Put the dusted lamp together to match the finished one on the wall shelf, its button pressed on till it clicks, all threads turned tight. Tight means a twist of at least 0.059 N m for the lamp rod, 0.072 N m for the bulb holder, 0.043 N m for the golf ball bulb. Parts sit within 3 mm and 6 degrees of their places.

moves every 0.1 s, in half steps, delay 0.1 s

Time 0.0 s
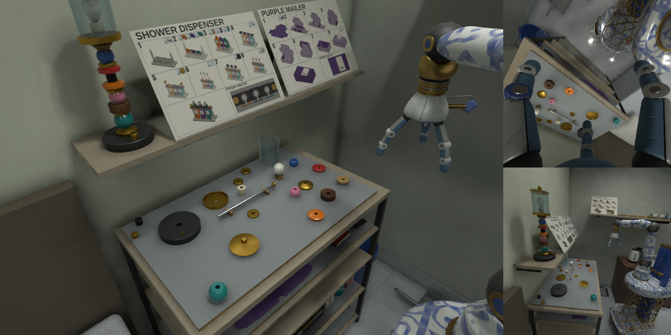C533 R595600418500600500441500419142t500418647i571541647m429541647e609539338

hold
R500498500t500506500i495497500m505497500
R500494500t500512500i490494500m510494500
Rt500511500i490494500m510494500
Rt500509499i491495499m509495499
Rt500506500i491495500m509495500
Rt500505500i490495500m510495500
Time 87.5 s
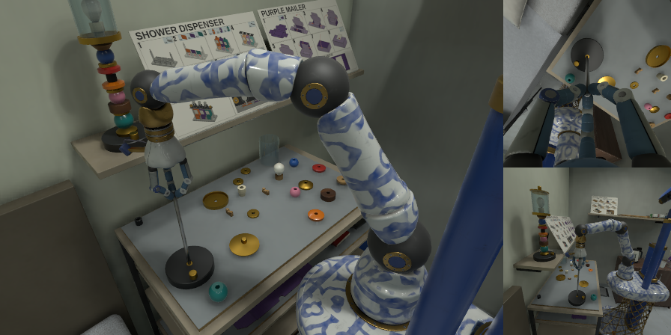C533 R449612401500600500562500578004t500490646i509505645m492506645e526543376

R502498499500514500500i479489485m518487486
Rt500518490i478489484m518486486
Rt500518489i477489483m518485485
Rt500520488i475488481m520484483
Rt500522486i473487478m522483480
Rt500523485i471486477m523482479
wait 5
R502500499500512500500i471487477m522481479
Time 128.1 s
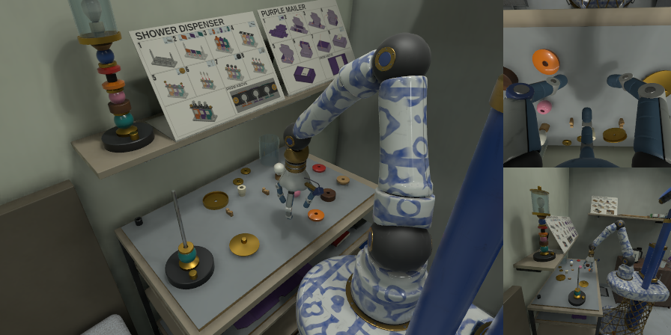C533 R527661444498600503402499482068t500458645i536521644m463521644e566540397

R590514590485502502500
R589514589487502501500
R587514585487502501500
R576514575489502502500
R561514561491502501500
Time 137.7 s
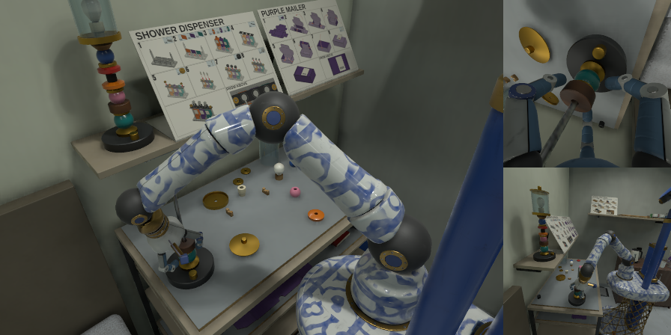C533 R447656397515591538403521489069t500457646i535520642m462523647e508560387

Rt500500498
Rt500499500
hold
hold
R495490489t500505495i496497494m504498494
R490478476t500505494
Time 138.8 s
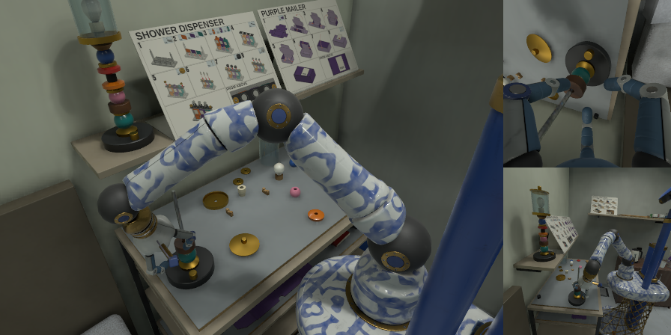C533 R445646386513591538403519487054t500465639i530517638m470517638e509557381

R588506498494490506500t500501499i499499499m501499499
R605514523490490506500t500501498i500500499m499500499
R611518547486492504500t500501500i499499499m501499499
R603520569485496502500t500503499i496497497m505497497e593460514
R591520585483500503500t500501499i501500500m500501500e580472517
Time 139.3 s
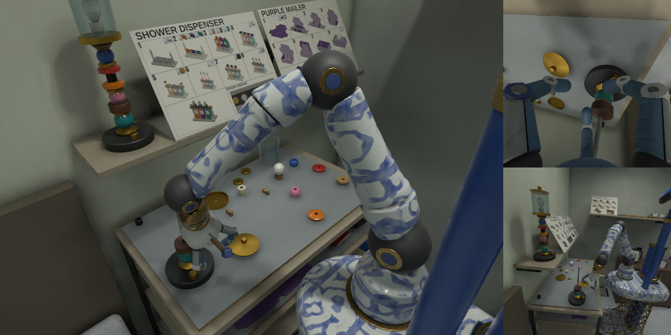C533 R471649391505595532403513478050t500466636i528516635m472516634e530542381

R582520597483502503500m498501501e567482518
R577518603482502501500t500499499
R570518607482502501500i501501500
R565518608485504502500
R565518610485504502500
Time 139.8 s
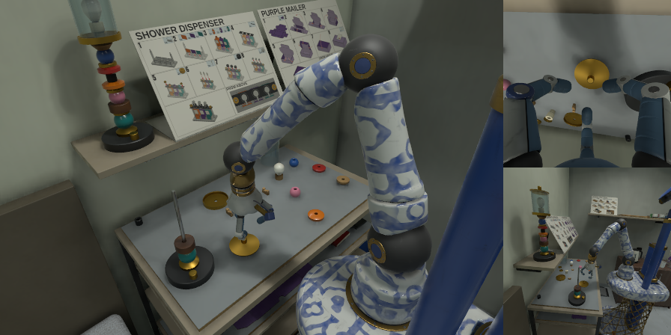C533 R492654418502599516403506478051t500466635i529516635m471516635e548538387

R565518610485504502500
R565518610486504504500
R565518608486504504500e548536576
R568518608483504503500e551544577
R568520608484502505500e548550571
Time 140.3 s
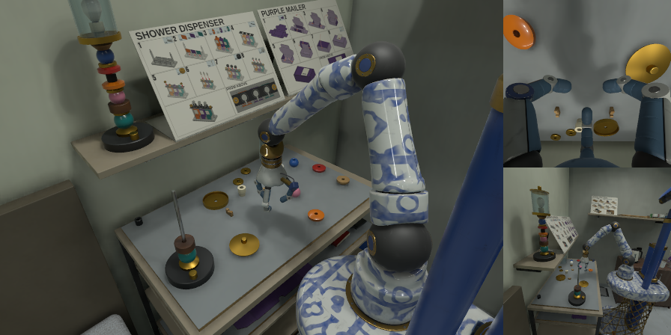C533 R510659448499600500402499482051t500466635i529517635m471516635e559545405

R567520607486502504500e546558568
R567520602488504503500
R559518590488504503500
R546516572490502503500
R526520543
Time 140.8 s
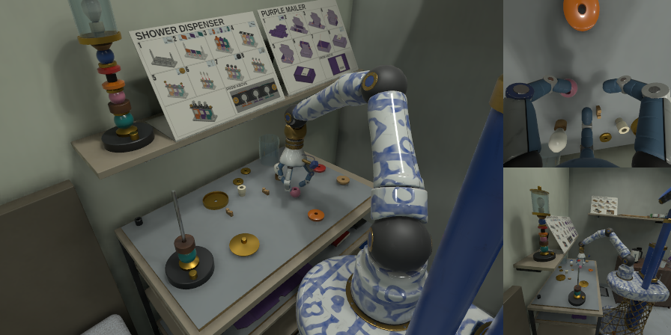C533 R528664475494599485401492485051t500466635i529517635m471516635e571561424

R510520517499500498500
R502512503
hold
hold
hold
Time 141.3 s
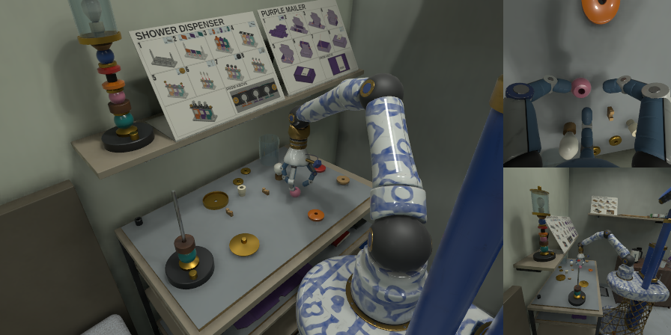C533 R531668479495599484401492485051t500466635i529517635m471516635e572567428

hold
hold
R498508497
R496518493
R496528493
R496532493
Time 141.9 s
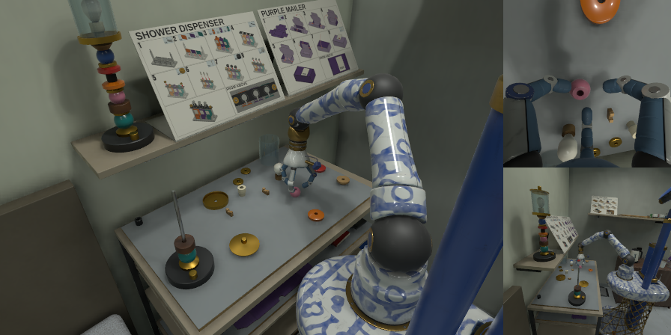C533 R530670478495599484401492485051t500466635i529517635m471516635e572567429

R498528497
R499522498
hold
R500502500
Rt500503498i498499498m502499498
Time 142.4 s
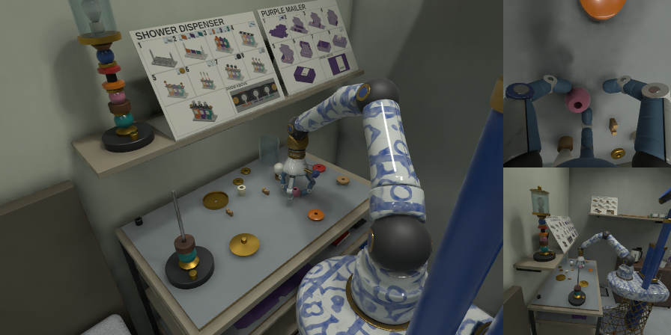C533 R529676477495599484401492485051t500466635i529517635m471516635e571570431

Rt500505498i496498498m507496498
Rm504498498
Ri497498499m501499499
Rt500497501i495497500
hold
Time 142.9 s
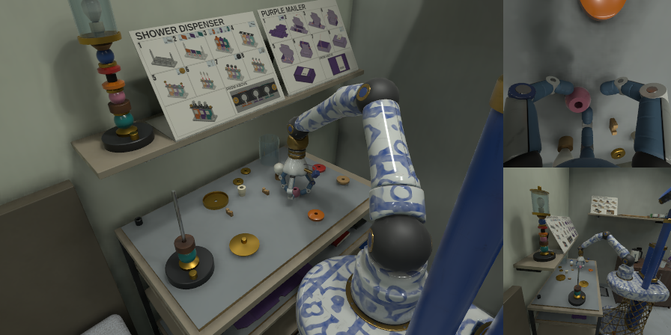C533 R530676477495599484401492485043t500470633i525514633m474515633e571570430

Rt500499500i499500499m502499499
Rt500504498i497498498m506497498
Rt500506496i495497496m509495496
Rt500506497i494497497
Rm506494496
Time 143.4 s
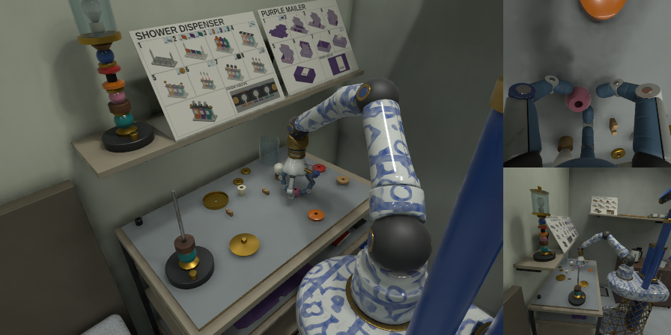C533 R530676477495599484401492485037t500469633i519511630m478515632e571570430

Rm505493497
Ri499499500m505492497
Rt500506497
hold
hold
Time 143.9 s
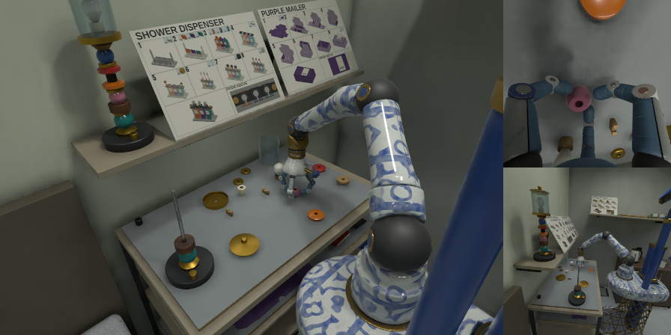C533 R530676477495599484401492485035t500470633i516509629m478516632e571570430

R499486498
R491470494
R471458475
R450450456m505491496
R436440441
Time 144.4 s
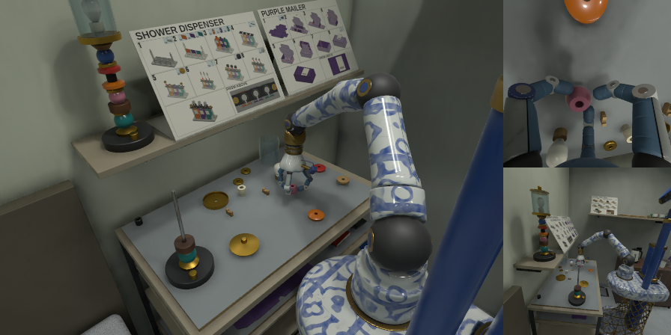C533 R525669473495599484401492485035t500470633i516509629m478516633e570566428

R426434432
R422432430e475456459
R421430428e475460459
R421430428e471464459
R420432429m505490496e469470460
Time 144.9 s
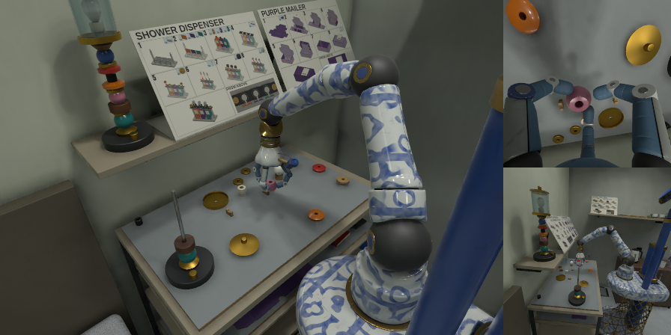C533 R505651455495599485401493485035t500469633i516509629m478516633e563553417

R421432428e469474460
R422430430e470476462
R422428430500500500500e469482468
R422428433
R422428433
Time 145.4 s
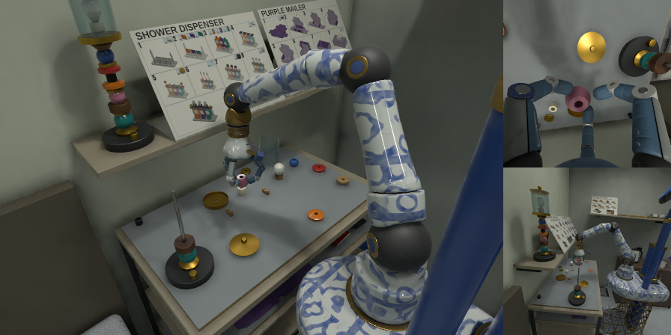C533 R483632435495599486401493485035t500469633i516509629m477515633e554546406

R424428432
R424428432
R424430432
R422432430
R422438430500500500500t500505498m505490495
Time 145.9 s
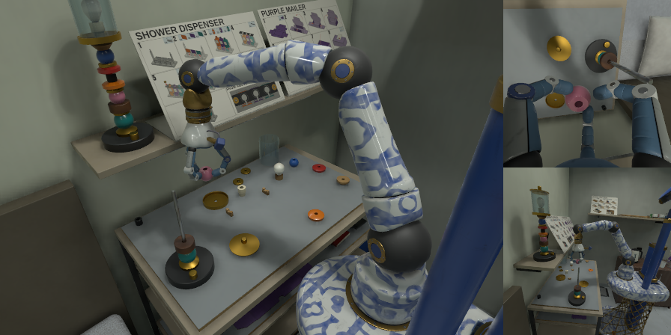C533 R461612417495599485401493485035t500469633i516509629m477515633e542545399

R431452437
R443466445
R464488463
R481506481
R494508494
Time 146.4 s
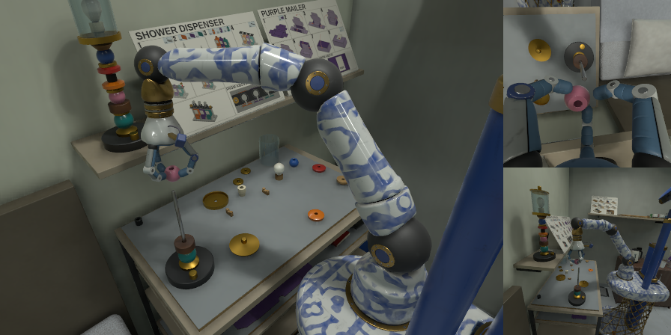C533 R446603402496599486401494485035t500468633i516509629m477514633e529549396

hold
R500500500
hold
R499500498
R503500489498500501500
R505502478497500502500
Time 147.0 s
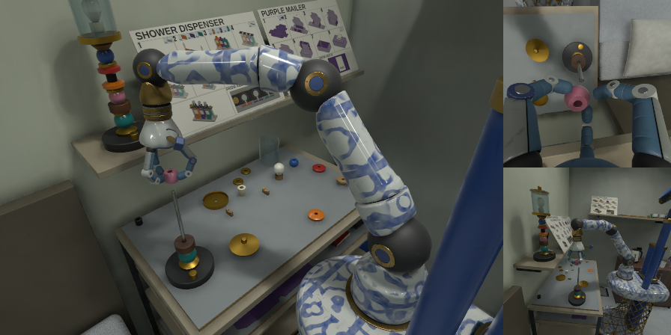C533 R446604401495599485401493485036t500468633i516509629m476514633e528549396

R505506478
R504512484498500501500
R502516492
R501516497
R500518500
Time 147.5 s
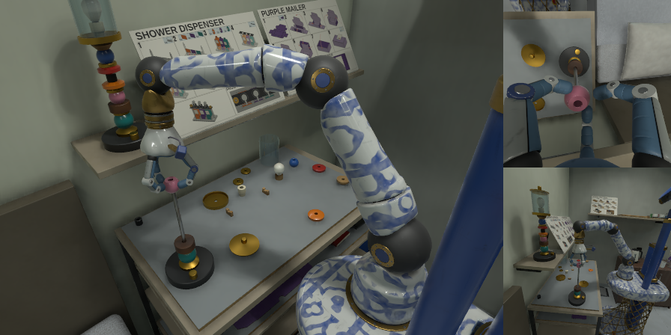C533 R447607397494598483401492485036t500468633i516509629m476514633e530547394

R500522500502500499500
R500526500511500498500
R501530497520500495500
R500534496527500491500
R498536497533500489500e478502478
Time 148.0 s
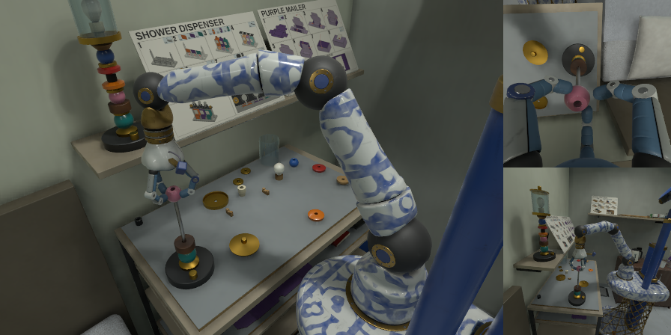C533 R447614397498600494401497484035t500468633i516509629m477513633e529547393

R500538496538500489500
R500542496544500487500
R500546496546500486500
R498550497543500486500
R499564498535500488500
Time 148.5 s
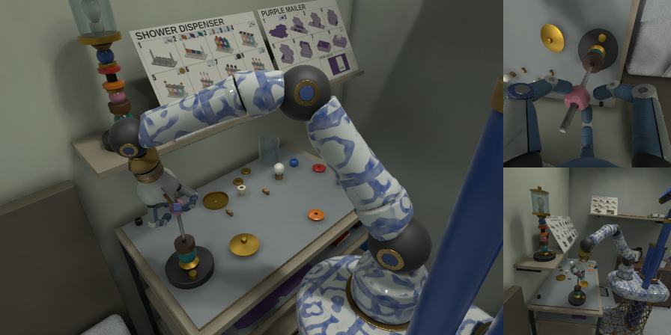C533 R447626397510595531402515486035t500468633i516509629m476513633e521549385

R501580497524500493500
R501582497512500497500
R499574498
R500558500
R502538499t500505498m505494496
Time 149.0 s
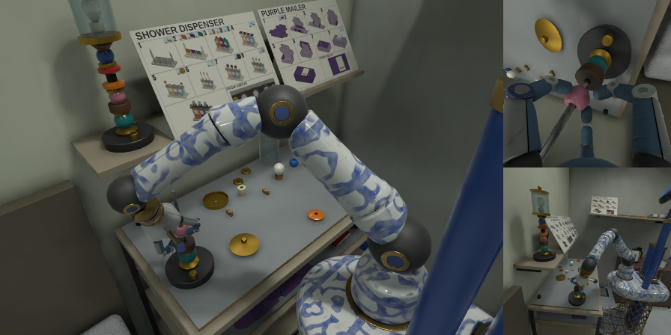C533 R447647398515588544403522489036t500468633i516509629m476513633e511556382

R502518499t500502500m502498499
Rt500499501m499500500
Ri501501500m499501500
Rt500498502i502501500m498501500
Rt500495506i511506504m493504504
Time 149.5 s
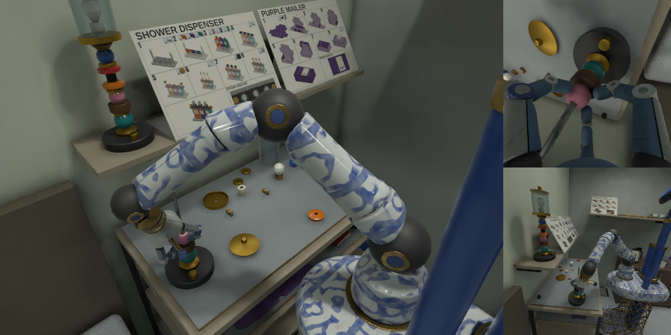C533 R447650397515588544403521489037t500467634i516509629m476513633e509557383

Rt500494507i514508509m493505506
Rt500497503i512507508
Rt500500499
Rt500500498i503502501
Rt500501498i502501501
